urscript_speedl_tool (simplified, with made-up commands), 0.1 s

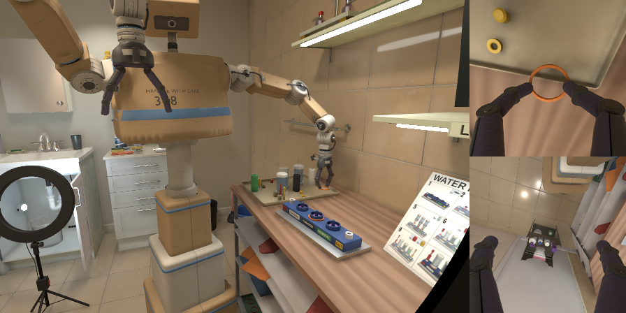R -237 14 632, 0 100 0, 86 0 52, 126, tips 0 -74 146, 0 74 147. L 431 419 1190, 1 100 0, 85 -1 53, 38, tips 0 28 146, 0 -27 146. Base. Camera 1286, 0 22 98, 100 2 0

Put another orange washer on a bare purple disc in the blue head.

right: speedl(in_tool([0.000, 0.000, 0.000, 0.00, 0.00, 0.00]), a=5)
right: rq_move(0)
right: set_thumb([0.000, 0.000, 0.000])
right: set_index([0.000, 0.000, 0.000])
left: speedl(in_tool([-0.156, -0.159, -0.044, 0.00, 0.00, 0.00]), a=5)
left: rq_move(207)
left: set_thumb([0.000, 0.000, 0.000])
left: set_index([0.000, 0.000, 0.000])
set_base([0.000, 0.000, 0.00])
